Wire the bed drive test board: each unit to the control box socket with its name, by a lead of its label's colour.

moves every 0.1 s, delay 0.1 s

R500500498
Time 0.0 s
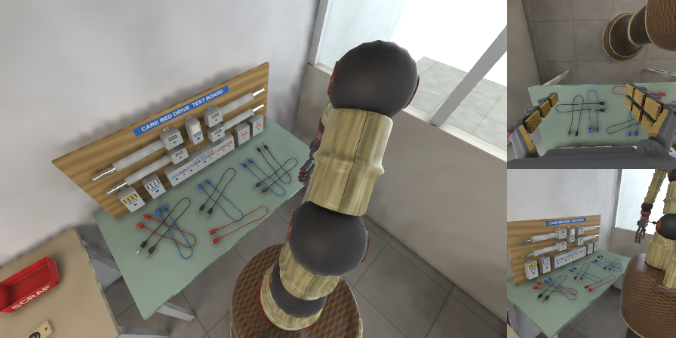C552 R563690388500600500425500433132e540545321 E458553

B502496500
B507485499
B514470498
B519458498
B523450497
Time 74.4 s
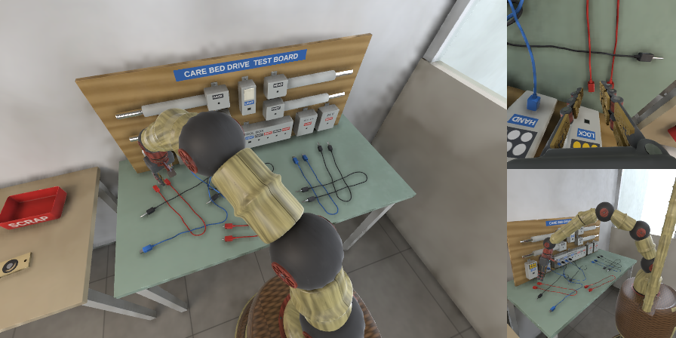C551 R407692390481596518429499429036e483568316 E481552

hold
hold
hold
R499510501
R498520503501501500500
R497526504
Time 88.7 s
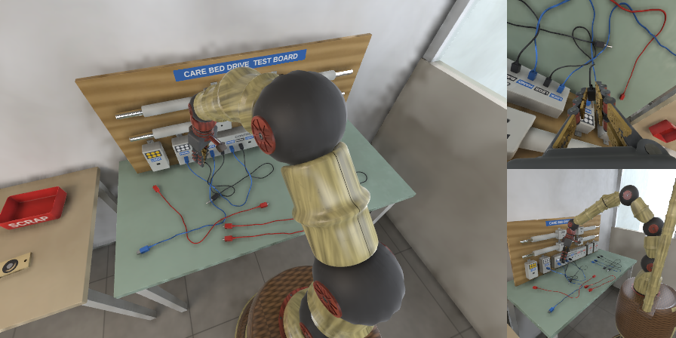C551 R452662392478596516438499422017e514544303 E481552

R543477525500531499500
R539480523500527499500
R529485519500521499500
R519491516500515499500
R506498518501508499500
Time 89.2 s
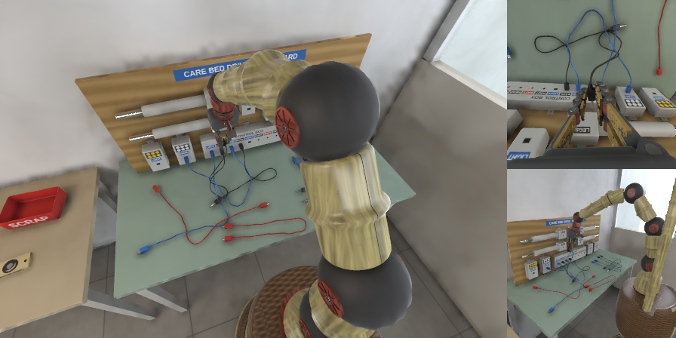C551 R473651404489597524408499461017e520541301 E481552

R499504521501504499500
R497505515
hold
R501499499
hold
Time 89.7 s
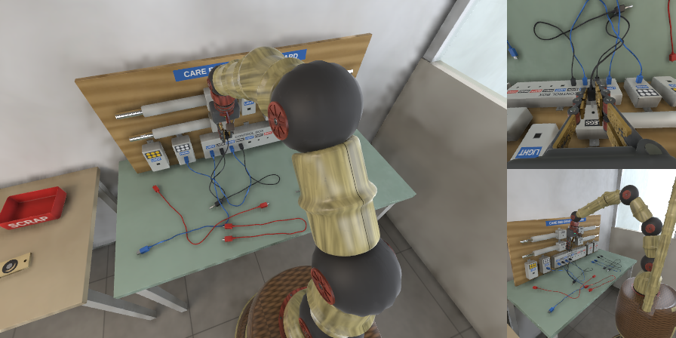C551 R473652411492597525405500469017e518543306 E481552

hold
hold
R498500505500500501500
R496499510501500502500
R496500512
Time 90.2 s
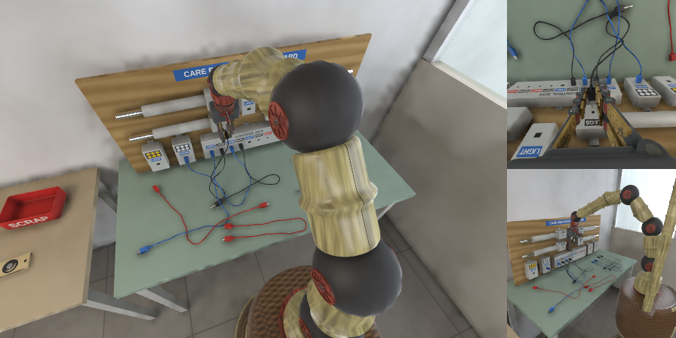C551 R473651412492596525405500469017e518544307 E481552

R497500511
R496499512
R496500513
R495499516
R495499516
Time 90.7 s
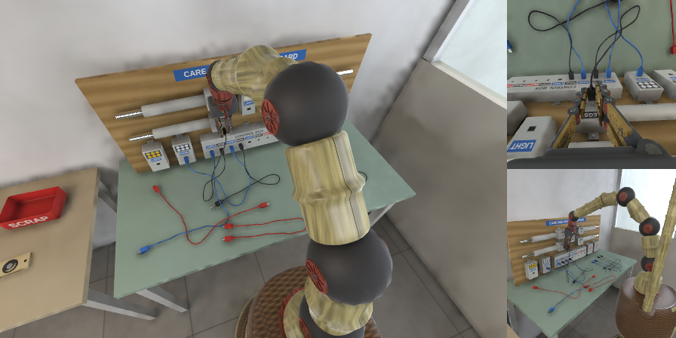C551 R471651418491596525405499469017e516546312 E481552

R495499517
R494499518
R496499515503500501500
R498498509
R499498503
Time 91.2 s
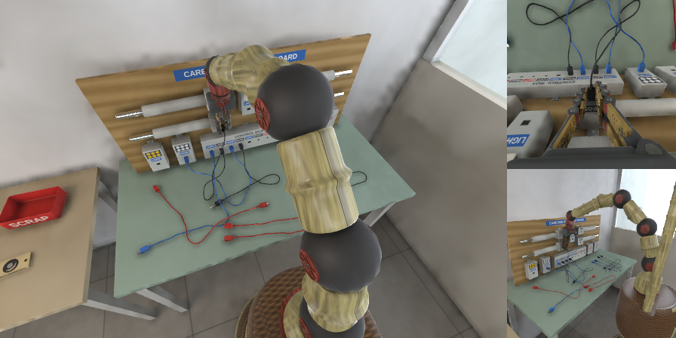C551 R469652424491597523405499469017e514550318 E481552

R501498497
R502498496
hold
hold
hold
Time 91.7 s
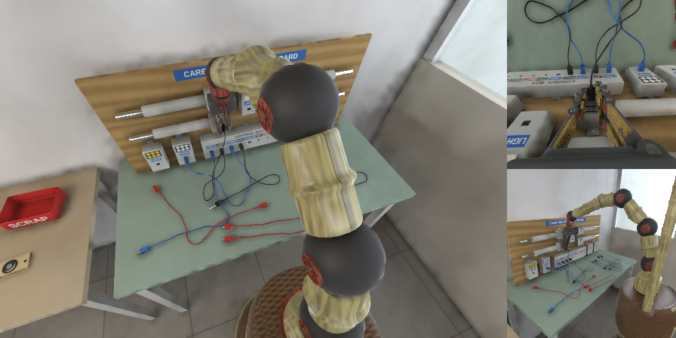C551 R469652422491596526405499469017e515548315 E481552

hold
R501498497501500500519
hold
R501498498
hold
hold
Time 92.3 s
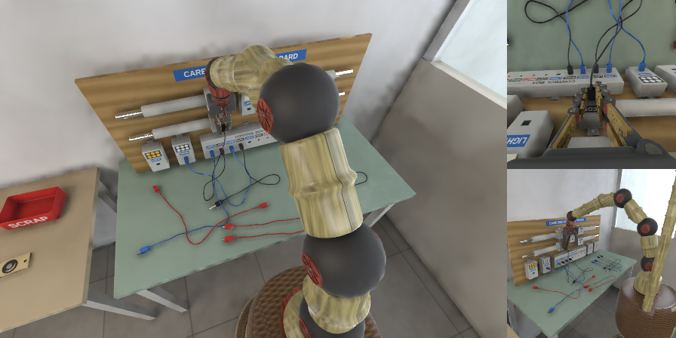C551 R469651422491596526405499469019e515548315 E481552

hold
R501501499
hold
hold
hold
R502487492499499500500
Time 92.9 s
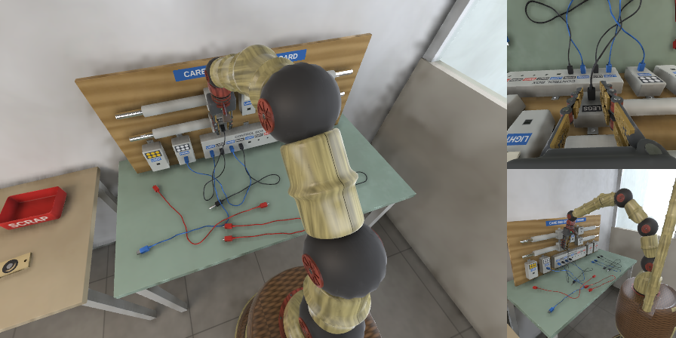C551 R469651422491596526405499469036e515548314 E481552

R503475482498497500500
R501476464499490500500
R497490448499483499500
R494499437500478499500
R492500432500475500500
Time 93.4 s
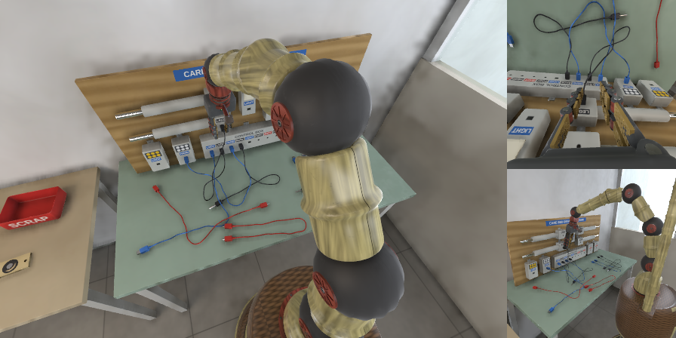C551 R469643409488596524410499457036e519542304 E481552

R492501429499474500500
R491503429499473500500
R486507432499472500500
R479513435498472500500
R469522443498472500500
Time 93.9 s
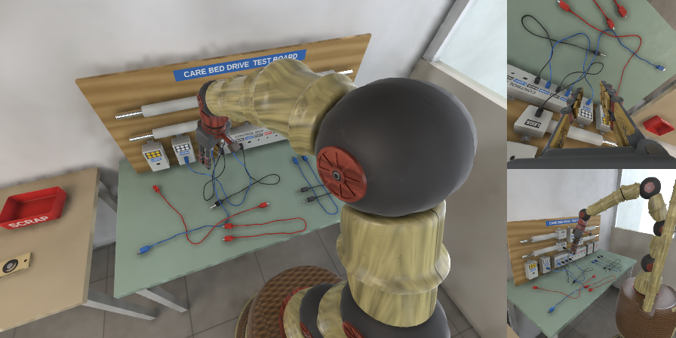C551 R462645372478596516442501418036e526534282 E481552

R461530451499472500500
R455536458499472500500e477506513
R452537463499473500500e470509518
R451538466499473501500e467512520
R451539465499473501500e464516519
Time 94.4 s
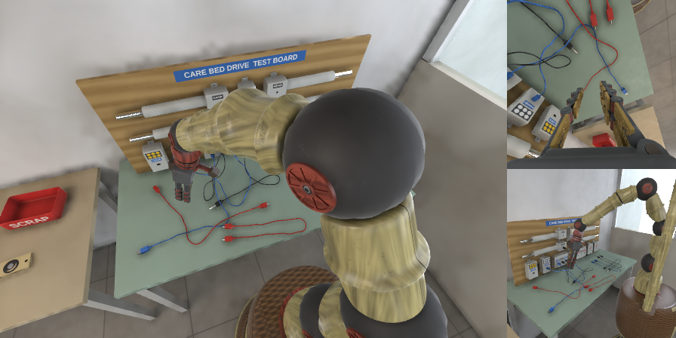C551 R441661350475597504486500401036e520537282 E481552

R451538465499474501500e462518517
R451538465499474501500e458521516
R453537466499474501500e457522514
R455535467500476501500
R465527471500481501500
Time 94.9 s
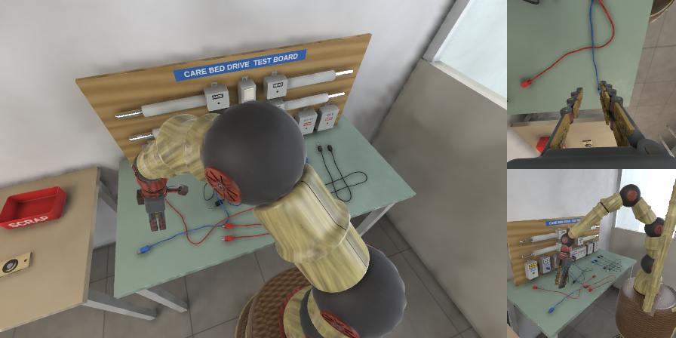C551 R416679332476597491532499405036e500545290 E481552

R476521475500486502500
R485520482499491502500
R490525487499495501500
R493519493
hold
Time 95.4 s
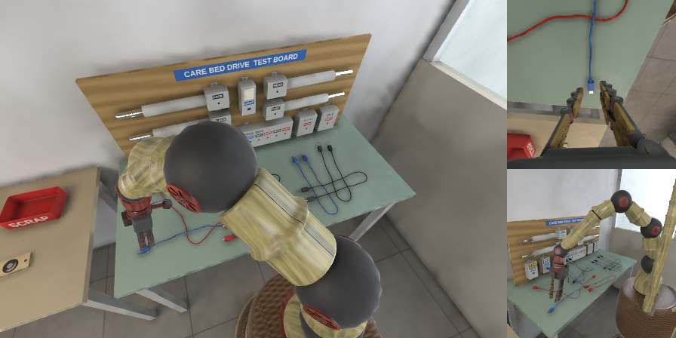C551 R405691323478597486549499413036e487553292 E481552

R501500500
hold
hold
hold
R499510499501500501500
R497519499
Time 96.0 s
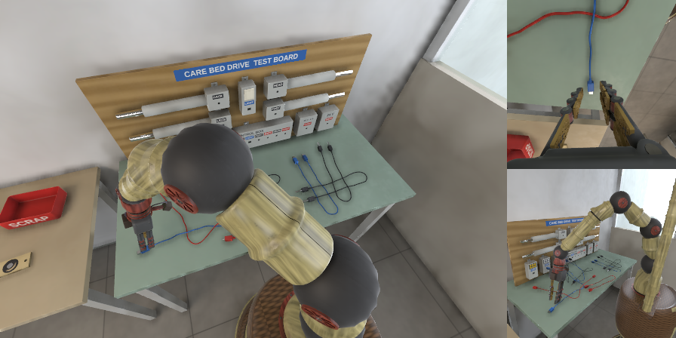C551 R405692322477596486549499413036e486554292 E481552

R497524498
R496521498
R497518497
R497515497
R499508498
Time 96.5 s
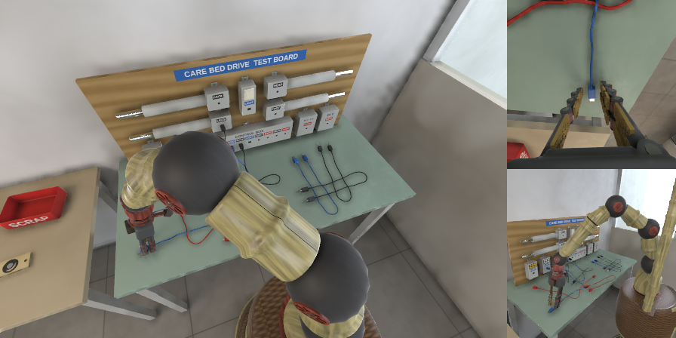C551 R403702322477596487549500413036e481560294 E481552

hold
hold
R501500500501500500464
R501501500
hold
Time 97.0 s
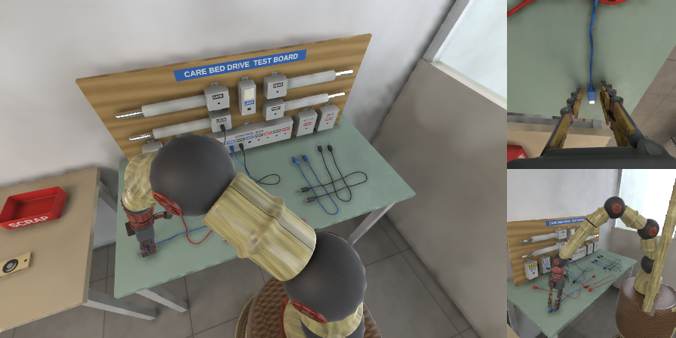C551 R402704322477596487549500413036e480561295 E481552

hold
hold
hold
hold
hold
